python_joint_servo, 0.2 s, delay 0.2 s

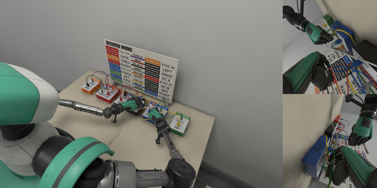R joints 57 50 -87 81 39 9 -44, 608 -174 75, 89 2 -45, -1 100 2, 1, tips 16 35 107, 20 55 108, 7 46 63, -10 43 55, -22 42 51. L joints 53 26 -87 87 -53 -39 25, 595 -23 148, 99 15 -5, -15 99 0, 0, tips 18 -37 106, 19 -57 108, 6 -44 74, -10 -40 66, -22 -39 59. Torso joints 319. Base. Camera -26 -421 917, 61 36 -70, 50 -87 -1
right.servo_j([0.988, 0.877, -1.525, 1.422, 0.673, 0.162, -0.765])
right.gripper.move(0.001)
right.move_thumb(0.016, 0.035, 0.107)
right.move_index(0.020, 0.055, 0.108)
right.move_middle(0.007, 0.046, 0.063)
right.move_ring(-0.010, 0.043, 0.055)
right.move_little(-0.022, 0.042, 0.051)
left.servo_j([0.920, 0.452, -1.525, 1.513, -0.927, -0.681, 0.435])
left.gripper.move(0.000)
left.move_thumb(0.018, -0.037, 0.106)
left.move_index(0.019, -0.057, 0.108)
left.move_middle(0.006, -0.044, 0.074)
left.move_ring(-0.010, -0.040, 0.066)
left.move_little(-0.022, -0.039, 0.059)
torso.move(0.319)
base.move(0.000, 0.000, 0.000)

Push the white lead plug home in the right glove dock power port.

right.servo_j([0.929, 0.868, -1.467, 1.404, 0.678, 0.216, -0.797])
right.gripper.move(0.000)
right.move_thumb(0.019, 0.046, 0.101)
right.move_index(0.021, 0.045, 0.102)
right.move_middle(0.007, 0.046, 0.062)
right.move_ring(-0.010, 0.043, 0.056)
left.servo_j([0.920, 0.452, -1.525, 1.512, -0.925, -0.681, 0.433])
left.move_thumb(0.018, -0.037, 0.107)
left.move_ring(-0.010, -0.041, 0.066)
left.move_little(-0.021, -0.040, 0.059)
